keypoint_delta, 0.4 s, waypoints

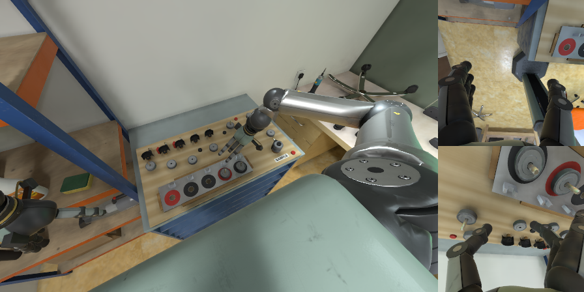R 82 589 430, -29 94 18, -62 -4 -78, 67, tips 0 -43 145, 23 102 130, 0 41 147, -23 102 130. L -409 450 56, 0 100 0, 90 0 43, 126, tips 0 76 145, 23 -74 147, 0 -74 147, -23 -74 147. Base. Camera 1556, 0 81 58, 100 0 0

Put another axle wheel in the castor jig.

R547532618513500502496500505t500501500i500500499m500500500r500500499 L500500500 B500500500
